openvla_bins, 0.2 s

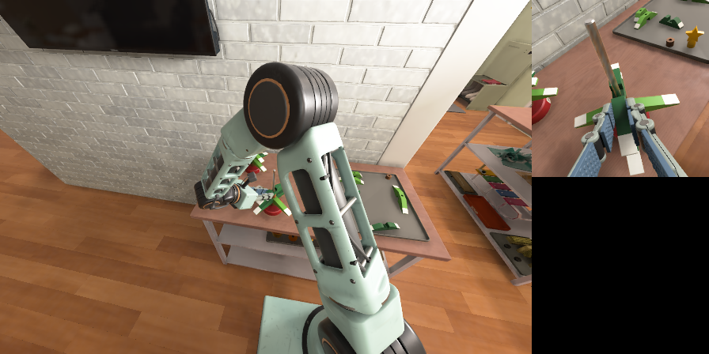R 1 67 718, 57 7 82, 68 52 -52, 20. Base. Camera 687, 0 -71 -71

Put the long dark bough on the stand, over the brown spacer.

128 128 128 127 128 128 78 128 128 128
